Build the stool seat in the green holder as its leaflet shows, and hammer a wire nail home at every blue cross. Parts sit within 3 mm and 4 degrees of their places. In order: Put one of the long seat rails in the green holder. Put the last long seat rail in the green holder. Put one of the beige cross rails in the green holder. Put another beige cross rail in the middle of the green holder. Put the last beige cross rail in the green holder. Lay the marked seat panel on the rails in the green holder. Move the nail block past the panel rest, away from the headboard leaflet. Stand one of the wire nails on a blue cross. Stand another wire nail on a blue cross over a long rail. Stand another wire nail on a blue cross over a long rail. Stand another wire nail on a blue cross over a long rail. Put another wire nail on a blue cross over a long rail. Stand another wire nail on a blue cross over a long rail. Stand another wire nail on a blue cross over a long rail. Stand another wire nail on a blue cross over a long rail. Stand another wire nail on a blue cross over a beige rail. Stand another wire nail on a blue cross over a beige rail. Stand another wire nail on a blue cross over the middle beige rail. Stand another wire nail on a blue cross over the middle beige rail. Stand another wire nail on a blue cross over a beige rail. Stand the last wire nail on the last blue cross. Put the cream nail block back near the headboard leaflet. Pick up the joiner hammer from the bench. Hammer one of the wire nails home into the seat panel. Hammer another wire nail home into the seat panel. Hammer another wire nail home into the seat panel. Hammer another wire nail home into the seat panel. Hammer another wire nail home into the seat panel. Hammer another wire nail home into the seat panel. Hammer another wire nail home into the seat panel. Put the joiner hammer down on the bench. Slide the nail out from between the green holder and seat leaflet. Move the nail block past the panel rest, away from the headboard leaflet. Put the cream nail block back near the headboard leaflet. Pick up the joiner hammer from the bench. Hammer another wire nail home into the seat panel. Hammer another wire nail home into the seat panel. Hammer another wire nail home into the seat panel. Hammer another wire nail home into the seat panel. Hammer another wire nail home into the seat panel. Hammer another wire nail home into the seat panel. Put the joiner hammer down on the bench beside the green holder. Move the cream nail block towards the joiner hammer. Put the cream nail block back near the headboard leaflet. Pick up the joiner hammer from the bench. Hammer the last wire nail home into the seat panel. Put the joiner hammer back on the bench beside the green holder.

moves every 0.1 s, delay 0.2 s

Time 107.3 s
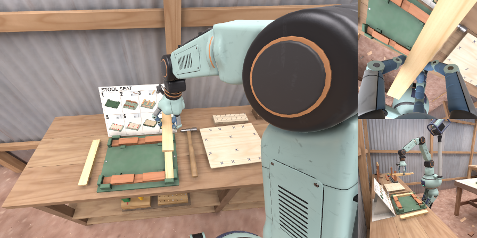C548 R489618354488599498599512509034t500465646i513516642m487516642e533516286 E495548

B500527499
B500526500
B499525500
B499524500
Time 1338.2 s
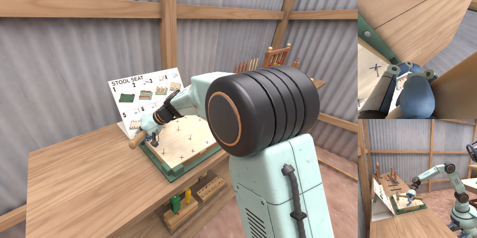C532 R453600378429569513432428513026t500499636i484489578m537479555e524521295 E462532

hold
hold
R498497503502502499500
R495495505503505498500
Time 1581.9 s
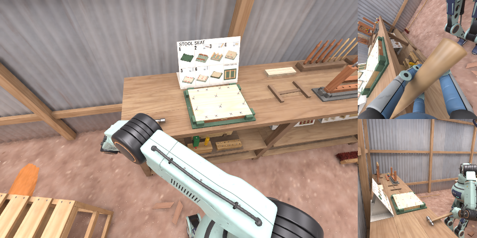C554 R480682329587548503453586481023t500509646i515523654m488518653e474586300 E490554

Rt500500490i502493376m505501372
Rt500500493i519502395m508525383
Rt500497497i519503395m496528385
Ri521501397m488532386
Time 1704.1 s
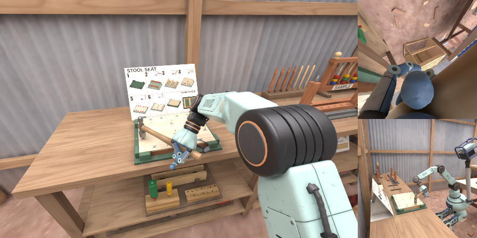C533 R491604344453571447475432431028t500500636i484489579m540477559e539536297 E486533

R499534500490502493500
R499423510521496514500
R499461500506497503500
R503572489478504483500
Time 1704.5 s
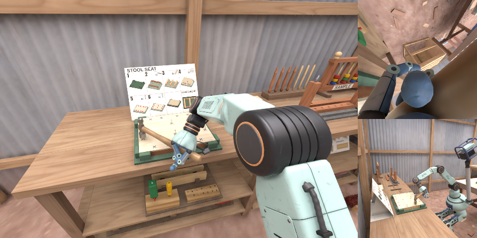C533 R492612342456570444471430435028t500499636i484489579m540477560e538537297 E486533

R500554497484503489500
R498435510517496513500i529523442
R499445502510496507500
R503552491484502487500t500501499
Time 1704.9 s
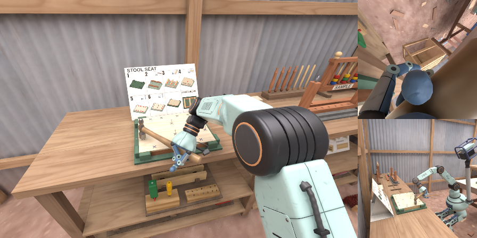C533 R492609343455570445472430434028t500499636i484489579m540477560e538538298 E486533

R501568494481504486500
R498459507511498509500t500501499
R500433505515496510500t500501499
R502529494490501492500t500501498
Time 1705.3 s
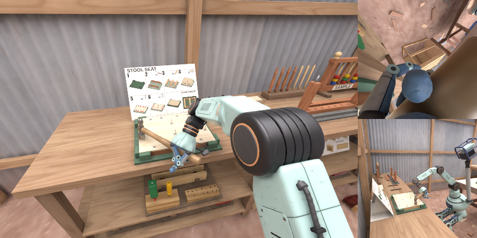C533 R492611342456570443471429435028t500500635i484489579m540477560e538538299 E486533

R501578492478504484500t500499501
R498486504504499503500
R500424506519496512500
R500504497496500496500
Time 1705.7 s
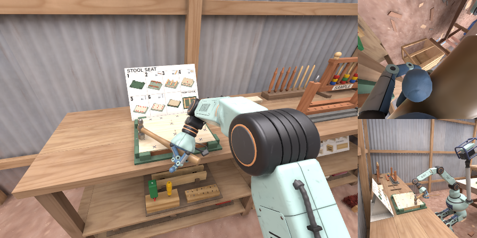C533 R492613342456569442471429436028t500500635i484489579m540477560e537539300 E486533

R503583491476505483500t500500501m443529458
R500511502496500498500
R500420508521496514500
R499481498501499500500
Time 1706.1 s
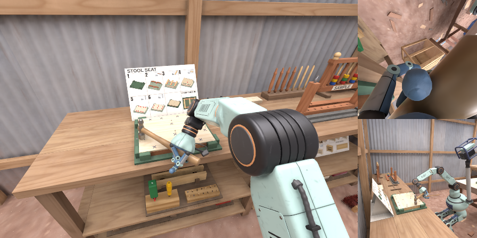C533 R492614342457568441470428438028t500499636i484490579m540477562e537540300 E486533

R503581489476504482500
R499534500490501493500
R498423510521496514500
R499461500506498503500
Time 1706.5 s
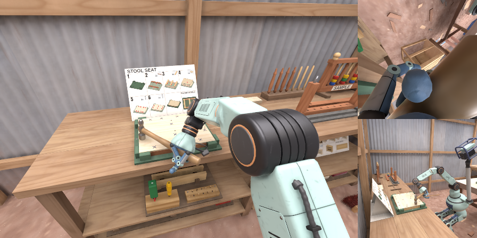C533 R492613342459568440469427439028t500500637i484489578m540477562e537540301 E486533

R503573489478504483500
R500553497485502490500
R498435510518496513500
R499444503511496507500
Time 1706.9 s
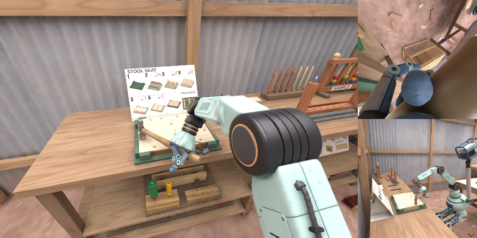C533 R491615342458568440469427439028t500500637i484490578m540476564e537539299 E486533

R503552491484502487500
R502583493476505484500t500500499
R499500505499500501500
R500454506509498505500t500501498
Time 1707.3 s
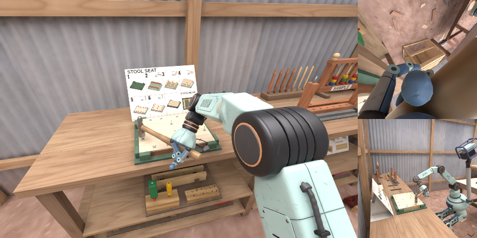C533 R492615342459568440468427439028t500500637i484489578m540477563e538537299 E486533

Rt500499500
R500496501499500499500t500499501
R500505500498500499500
R500503500499500500500
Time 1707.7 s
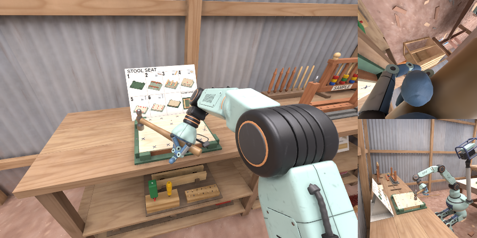C533 R491604345455571445474431433028t500500635i484489579m540477560e539536297 E486533

R501501500
R501500500
hold
R500499500503500502500
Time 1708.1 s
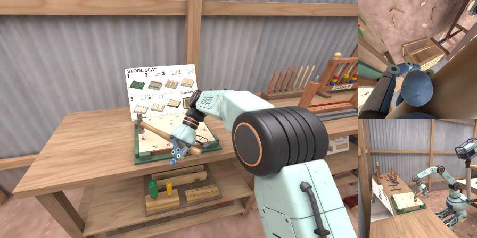C533 R491606344457570443472429435028t500499636i484489579m540477560e538538299 E486533

hold
hold
hold
R499461503511498507500
R499441504515497508500
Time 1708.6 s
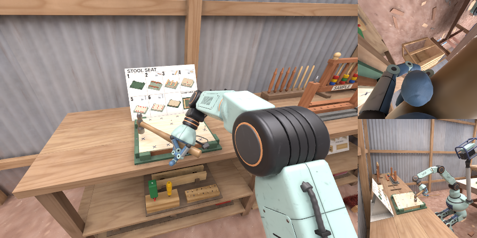C533 R491606344456570443472430435028t500499636i484489579m540477560e538537299 E486533

R501511494498501495500
R501598487476506481500
R499548497488502492500
R500428510520495515500t500501499
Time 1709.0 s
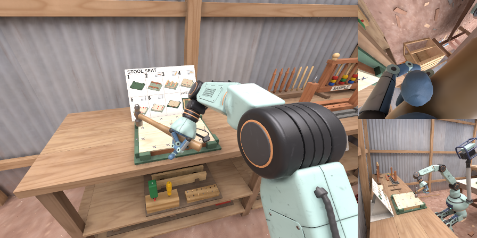C533 R491605344459571443469430435028t500499636i484489579m540477560e538534296 E486533

R500445503511496507500
R501551492484503486500m442528458
R499577493477505483500t500501498
R499474505506498505500t500499501
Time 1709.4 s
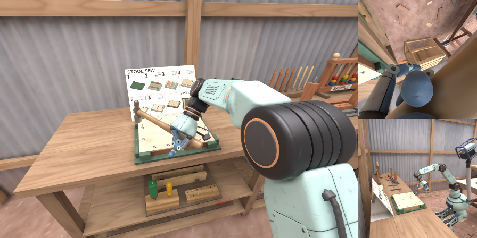C532 R491600345457573447474433430028t500500635i484489579m540477560e539533295 E486533

R502423505517495512500
R500502497496500496500
R500587490475505481500t500502498
R499523500493501496500t500501500
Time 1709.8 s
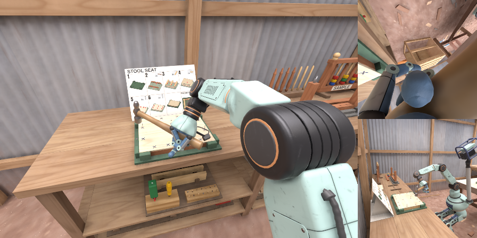C533 R491596345455573449476435428028t500500636i484489579m540477560e539533295 E486533

R501419509520496515500m442529454
R499461501505498503500t500499501
R501571490479504483500
R500563495482503487500
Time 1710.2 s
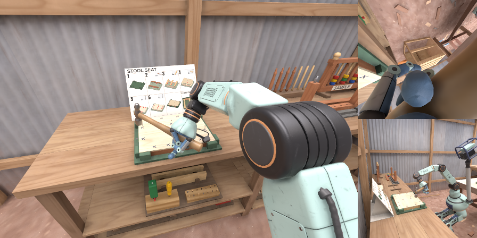C533 R491594345454573450477436427028t500501636i484489579m540477560e539533295 E486533

R499448508513496511500
R500431504513496509500
R501526495491502491500
R501584492477505482500
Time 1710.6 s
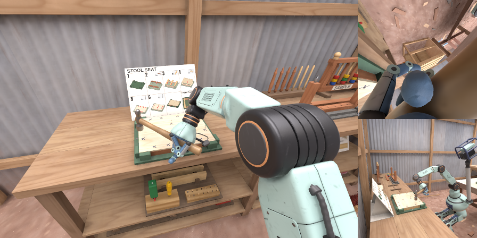C533 R491597345455573448476434429028t500500636i484489579m540477560e538535297 E486533

R499501502499499500500t500500501
R501418507520495514500t500500499
R499480500501499500500
R501582490476505482500t500500499m443529458
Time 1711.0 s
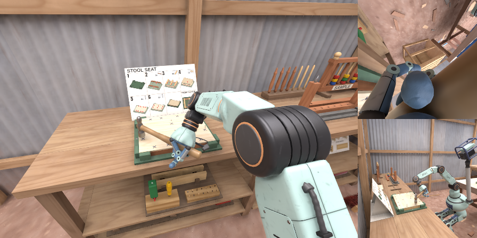C533 R491602344456572446474432431028t500500637i484489579m540477560e538537298 E486533

R499545497486503491500t500501499
R500429509518496514500t500502499
R501444502510497507500t500502498
R502550492485503487500t500499501
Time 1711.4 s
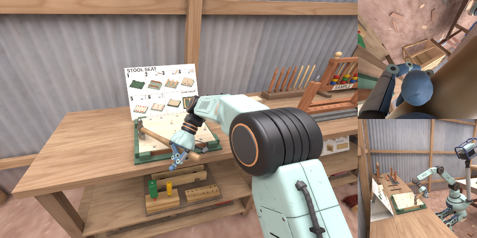C533 R491607343458571443471430435028t500500635i484489579m540477560e537539299 E486533

R499576493479504484500
R498473505506498505500
R501422506517496512500
R501501498497500497500
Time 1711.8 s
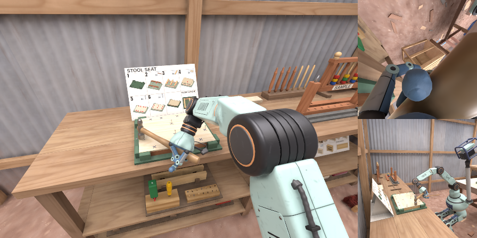C533 R491612343459570442469429437028t500500636i484489579m540477561e537540300 E486533

R501585490476505482500
R499524500493501495500
R501419509521496514500
R500460501506498503500
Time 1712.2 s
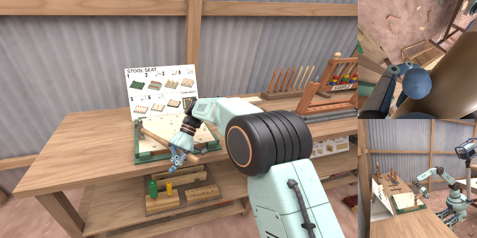C533 R491614342460569440468428439028t500500636i484490578m540476563e536541301 E486533

R501570490479504484500
R499562496482503488500
R499447508513496511500
R500430504514496509500t500500501
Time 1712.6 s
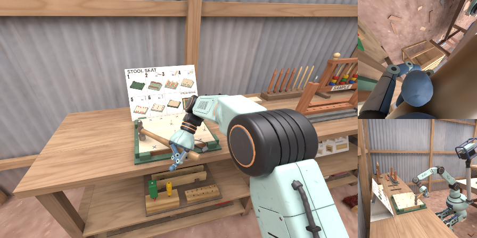C533 R491615342460569439467427440028t500500636i484490578m540476564e537540300 E486533

R501526495491502491500
R501584491477505482500t500501500
R499499503499499501500
R501417507520495514500t500500499
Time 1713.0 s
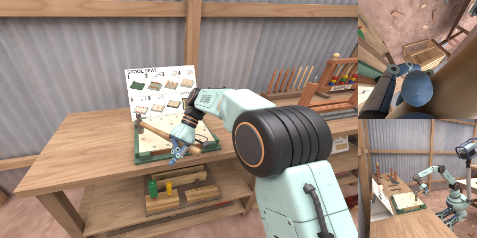C533 R491611343461570440466429439028t500500637i484489579m540477561e537536298 E486533

R499481500501499500500t500500499
R501583489476505481500t500500499
R499544498487502491500t500501498
R500428509518496514500t500499501
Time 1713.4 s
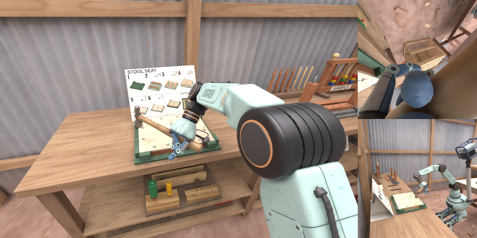C533 R491606344459571443470431435028t500500635i484489579m540477560e538534297 E486533

R500444502510497507500
R501551492484503486500
R500576493478504484500
R499473505506498506500
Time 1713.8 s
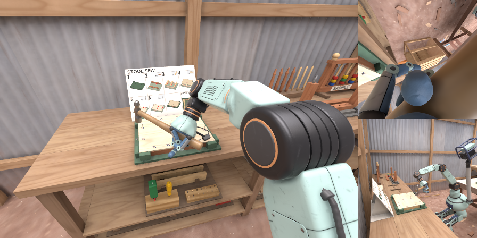C532 R491600345457573446473433431028t500499636i484489579m540477560e538533295 E486533

R502423505517495511500i529523442
R500502498496500496500
R501590490474506481500
R499547500487503491500
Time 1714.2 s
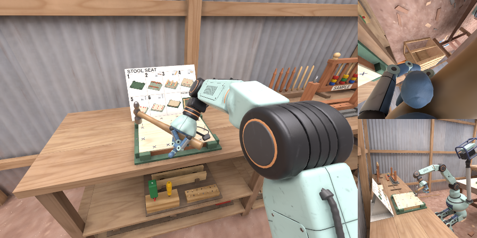C533 R491595345456573448476435428028t500499636i484489579m540477560e538533295 E486533

R501461508509499506500
R499457505505498503500
R500484503500499500500
R500502501
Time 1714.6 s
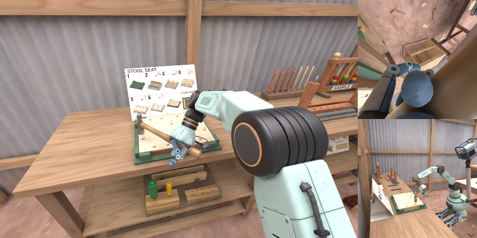C533 R491604345457571445471431433028t500499636i485489578m540477560e538537299 E486533

R500505500498500499500i529523442
hold
R500500500502500501500
Rt500501500
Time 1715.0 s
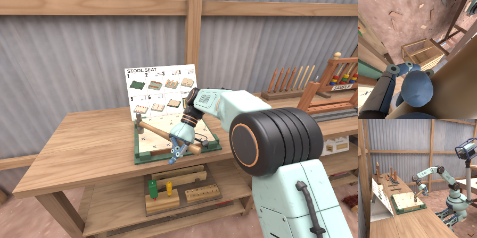C533 R491605345460570441470429437028t500499636i485489579m540477560e537539300 E486533

hold
hold
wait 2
R500465503511498508500
R499447503515497510500t500500499m443528458
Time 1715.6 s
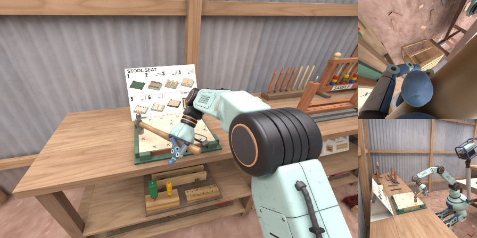C533 R491605345460570441469429436028t500500636i485489579m540477560e537539300 E486533

R501515494497502496500t500499500
R501598487476507481500t500499501
R499547497489503492500t500499501
R501429509519496514500
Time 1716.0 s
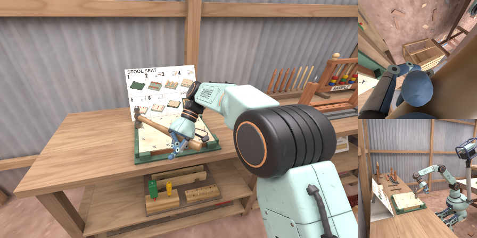C533 R491606344461571441467429438027t500500636i484489579m540477560e537536298 E486533

R499446503509496506500
R501552492484503487500
R500576493479504484500
R499473505506498505500m443529458
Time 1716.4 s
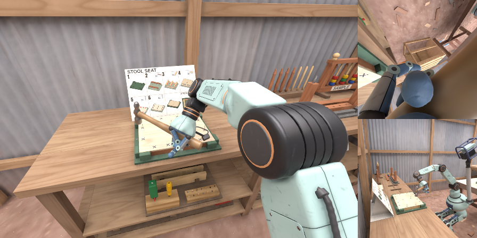C533 R490600345458572445471432432027t500499637i485490578m540477560e538534296 E486533

R501424505516495511500
R500503497496500496500
R501585490476505482500
R499522500493501495500
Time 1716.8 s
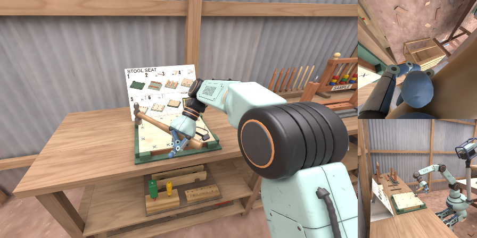C533 R491596345456573448474434429028t500499637i484490579m540477560e538534296 E486533

R501419509519496514500
R499462501504498503500
R501571490479504483500
R499563495482503487500t500501500
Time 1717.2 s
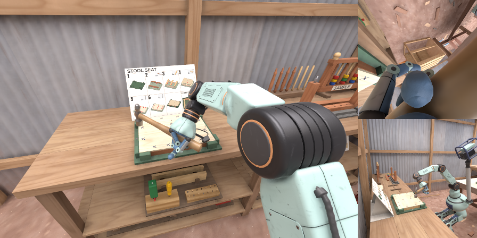C533 R490594346455573449475435428028t500499637i484490578m540477560e538534296 E486533

R499448508513497510500
R501431504512496508500
R501524495490501492500t500501499
R500583492477505483500t500499500
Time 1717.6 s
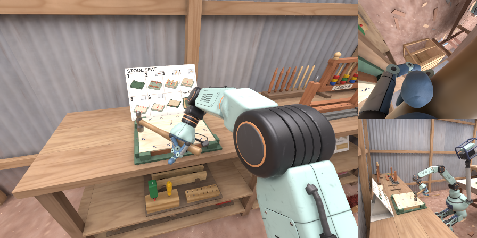C533 R491598345456573448473434430027t500500637i484489579m540477560e538536297 E486533

R499500502499500500500t500500499
R502419507519495513500t500499501
R500482500500499499500t500499500
R501582490476505481500
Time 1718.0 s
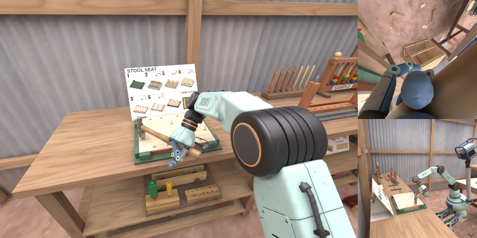C533 R491602344457572445472432433027t500500636i484489579m540477559e537537299 E486533

R499544497487503491500
R500430509518496513500
R500445503509496506500t500501500
R501551492483503487500
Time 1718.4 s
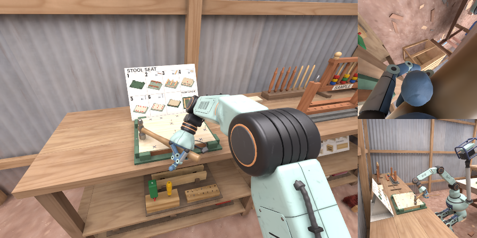C533 R491608343458571443469430436028t500499636i484489579m540477559e537539300 E486533

R499576493478505484500
R499475504506498505500
R502423505517495511500
R500501498496501496500
